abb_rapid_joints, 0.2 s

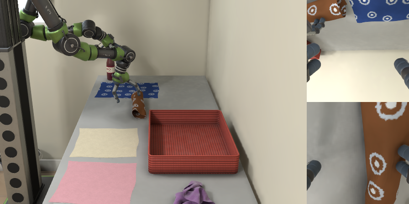R joints -38 20 59 10 -98 29, 469 84 851, 31 5 -95, 94 15 32, 101, tips 0 -59 145, 12 60 147, -12 59 146. L joints 3 -33 128 -34 -48 -81, 427 255 1028, 68 -20 -71, 28 96 0, 99, tips 0 58 146, 12 -57 147, -12 -58 146. Torso joints 786. Base. Camera 604 -1844 1587, 0 93 -37, 100 0 0
T_ROB_R: MoveAbsJ [-38.3,19.7,59.4,10.5,-97.9,29.3], vmax, fine, tool0;
T_ROB_R: g_MoveTo 101.1;
T_ROB_R: Set_thumb [0.0,-58.8,145.4];
T_ROB_R: Set_index [11.5,59.8,146.5];
T_ROB_R: Set_middle [-11.5,58.9,146.4];
T_ROB_L: MoveAbsJ [3.5,-32.5,128.1,-34.4,-47.7,-80.5], vmax, fine, tool0;
T_ROB_L: g_MoveTo 98.8;
T_ROB_L: Set_thumb [0.0,58.4,145.8];
T_ROB_L: Set_index [11.5,-57.3,147.1];
T_ROB_L: Set_middle [-11.5,-57.6,146.4];
Set_torso [785.6];
Set_base [0.0,0.0,0.0];

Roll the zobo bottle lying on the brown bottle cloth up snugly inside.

T_ROB_R: MoveAbsJ [-37.2,23.4,53.1,10.2,-96.0,27.7], vmax, fine, tool0;
T_ROB_R: g_MoveTo 99.2;
T_ROB_R: Set_thumb [0.0,-58.4,145.3];
T_ROB_R: Set_index [11.5,57.6,146.3];
T_ROB_R: Set_middle [-11.5,56.1,147.1];
T_ROB_L: MoveAbsJ [3.5,-32.5,128.1,-34.3,-47.7,-80.6], vmax, fine, tool0;
T_ROB_L: g_MoveTo 99.6;
T_ROB_L: Set_thumb [0.0,58.7,145.8];
T_ROB_L: Set_index [11.5,-57.4,147.0];
T_ROB_L: Set_middle [-11.5,-57.8,146.3];
Set_base [0.1,0.0,0.0];
